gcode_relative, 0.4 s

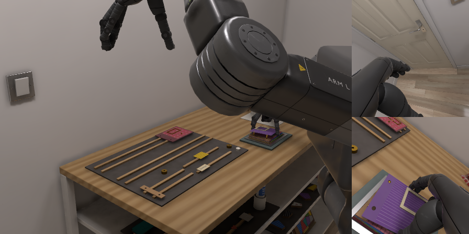R 76 -714 40, 8 12 -99, 89 -46 2, 93, tips 15 -7 124, 24 101 125, 7 101 125, -10 40 66, -22 39 59. L 465 82 531, 0 0 -100, -100 0 0, 96, tips 15 12 123, 21 -106 124, 4 -106 125, -13 -107 122, -28 -104 102. Base. Camera 331 787 646, 8 -93 -35, -100 -9 0

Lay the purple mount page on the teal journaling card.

T1 G91 G1 X-0.3 Y-0.3 Z1.8 A0.0 B0.0 C0.0 S77.2
T1 M100 (ring) 0.1 -0.1 -3.6
T1 M100 (little) 0.3 -0.2 -3.6
